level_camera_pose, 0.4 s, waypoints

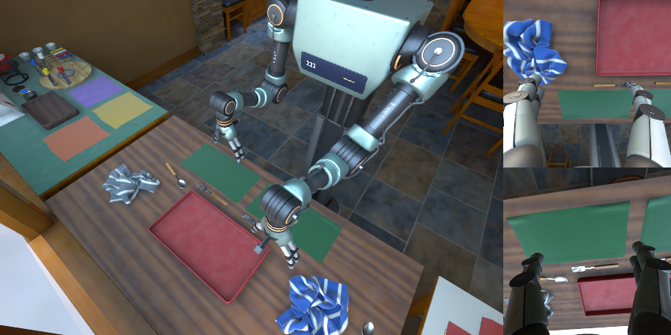R -99 774 709, 0 100 0, 74 0 -67, 126, tips 0 -75 146, 12 74 147, -12 74 147. L 63 712 274, 0 100 0, -74 0 67, 126, tips 0 75 145, 12 -74 147, -12 -74 147. Base. Camera 1724, 0 78 62, 100 0 0
R475694427500600500574500433126t500500500i500500500m500500500 L516678318500600500426500567126t500500500i500500500m500500500 B500500500

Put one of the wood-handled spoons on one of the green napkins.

R475693428500600500574500433126 L516678319500600500426500567126 B563461531
